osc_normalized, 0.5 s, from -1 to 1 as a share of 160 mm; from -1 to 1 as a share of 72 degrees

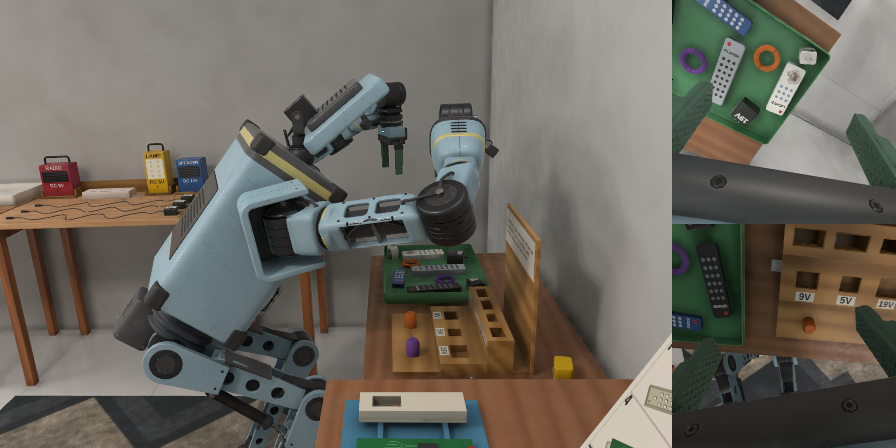R 502 -204 279, 0 0 -100, 0 -100 0, 110. L 482 183 312, 0 0 -100, 0 100 0, 110. Base. Camera -53 -1383 643, 21 93 -29, 97 -24 -5

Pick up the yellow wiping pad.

[0.000, 0.000, 0.000, 0.000, 0.000, 0.000, -1.00, 0.000, 0.000, 0.000, 0.000, 0.000, 0.000, -1.00, 0.009, 0.085, 0.018]
